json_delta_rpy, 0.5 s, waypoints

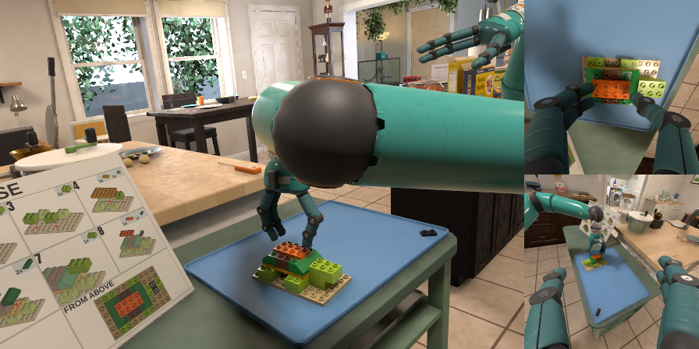R 389 20 1174, 36 86 -37, 93 -31 18, 126, tips 0 -75 146, 12 74 147, -12 74 147. L 459 392 893, 4 -1 -100, -97 -26 -3, 50, tips 0 35 146, 12 -32 147, -12 -31 146. Base. Camera -44 749 1182, 82 -50 -27, -54 -83 -10

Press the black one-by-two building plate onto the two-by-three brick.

{"right": {"position": {"x": 0.0, "y": -0.1, "z": -0.4}}, "left": {"position": {"x": -0.3, "y": -0.1, "z": 23.7}, "rotation": {"roll": 0.0, "pitch": 0.8, "yaw": -0.5}, "grip": 0.38, "thumb": {"thumb_x": 0.0, "thumb_y": -1.4, "thumb_z": 0.1}, "index": {"index_x": 0.0, "index_y": 0.2, "index_z": 0.0}, "middle": {"middle_x": 0.0, "middle_y": -0.3, "middle_z": 0.0}}, "base": {"forward": -0.9, "left": 0.2, "turn_left": 0.0}}
